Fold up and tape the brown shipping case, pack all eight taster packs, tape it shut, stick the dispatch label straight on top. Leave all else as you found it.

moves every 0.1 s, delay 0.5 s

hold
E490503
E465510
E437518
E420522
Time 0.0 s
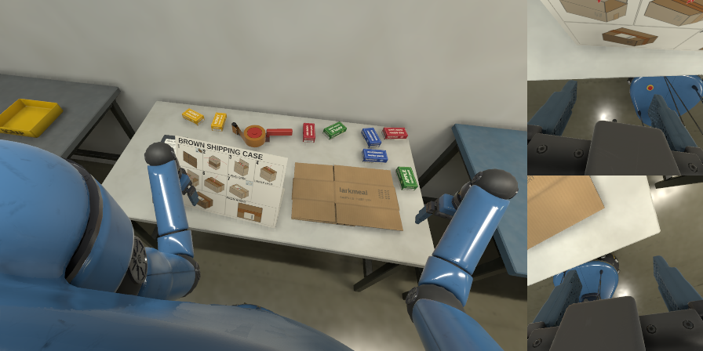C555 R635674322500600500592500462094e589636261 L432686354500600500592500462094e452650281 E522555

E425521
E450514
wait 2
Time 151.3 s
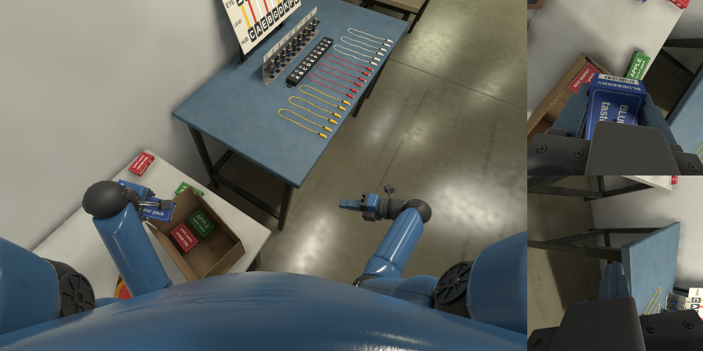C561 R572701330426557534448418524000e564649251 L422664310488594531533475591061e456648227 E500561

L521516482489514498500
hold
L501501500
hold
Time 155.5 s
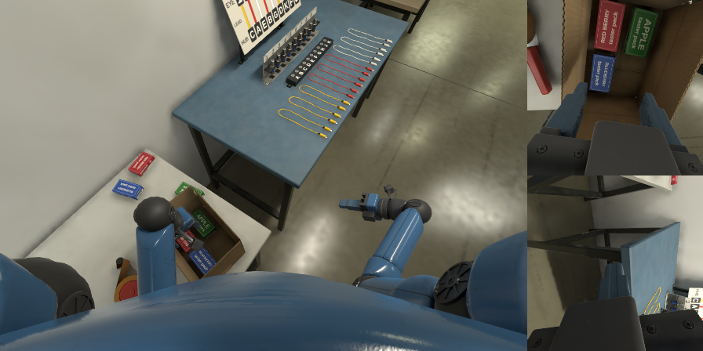C561 R572701330426557535448418524000e564649252 L443678304499599511569493572069e451647221 E500561

L485499547498494500500
L484504546495495499500
L484512543493495498500
L486525534494494499500
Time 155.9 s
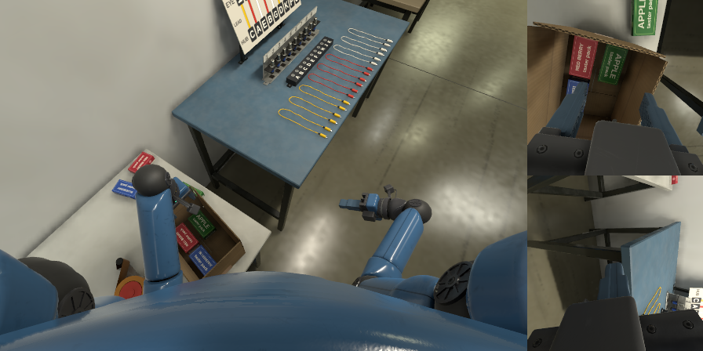C561 R572701329426557534448418524000e564649251 L437677324498599513564491577069e449650243 E500561

L488537524496494499500
L491545514498495499500
L493548507499495500500
L495550503500496501500
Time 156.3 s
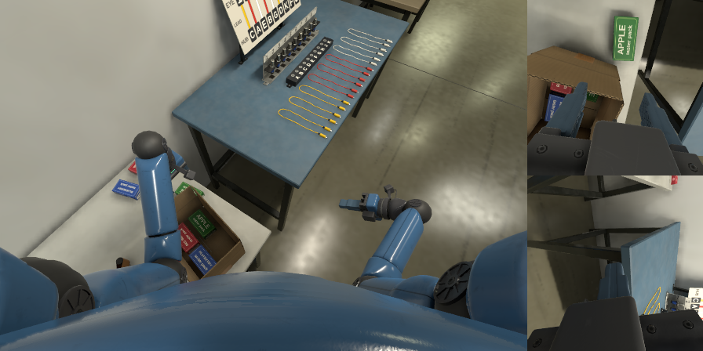C561 R572701330426557534448418524000e564649251 L430680344499600505557496582069e445647267 E500561

L498548501500497500500
L499530500
L500510499
hold
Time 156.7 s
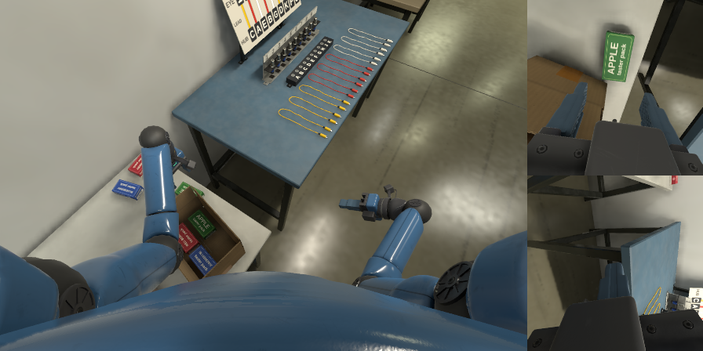C561 R572701330426557534448418524000e564649251 L426699352500600500549500587069e443644274 E500561

hold
hold
hold
hold
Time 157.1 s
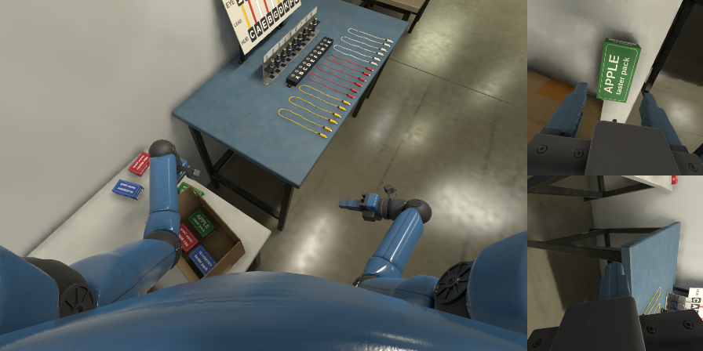C561 R572701329426557534448418524000e564649251 L425712353500600499547501588069e442643276 E500561

hold
hold
L490516505
L482532509
